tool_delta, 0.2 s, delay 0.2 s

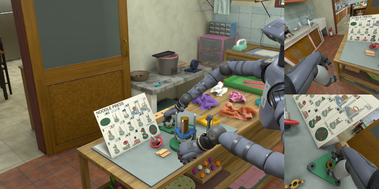R 146 941 1779, -3 100 1, -97 -4 24, 12, tips 15 28 124, 16 67 125, 7 43 71, -10 40 63, -21 39 57. L 168 743 1106, 4 91 42, 100 0 -9, 15, tips 15 -26 124, 15 -68 125, 7 -43 74, -10 -40 66, -22 -39 59. Base. Camera 978, -1 37 93, 100 3 0

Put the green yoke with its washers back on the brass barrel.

R499501492500500500488t501513496i501487496m500500496r500500496l500501497 L500500500500500500501t500500500i500500500m500500500r500500500l500500500 B500500500
